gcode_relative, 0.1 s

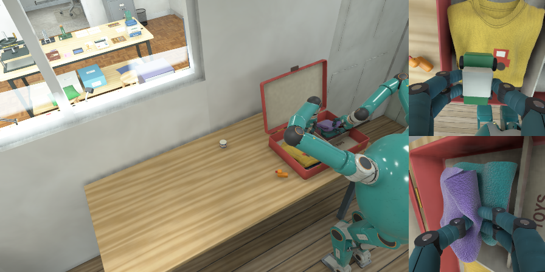R 474 -130 91, 57 0 -82, -82 0 -57, 5, tips 0 -12 145, 12 9 145, -12 10 144. L 437 168 201, 0 0 -100, -1 -100 0, 35, tips 0 26 145, 12 -25 146, -12 -25 146. Base. Camera -363 1180 1334, 67 -31 -67, -49 -87 -9

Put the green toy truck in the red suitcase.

T1 G91 G1 X-0.2 Y0.0 Z0.4 A-0.2 B0.2 C0.0 S31.5
T1 M100 (thumb) 0.0 -5.0 0.7
T1 M100 (index) 0.0 4.1 0.6
T1 M100 (middle) 0.0 4.2 0.5
T2 G91 G1 X0.0 Y0.0 Z0.0 A0.0 B0.0 C0.0 S19.8
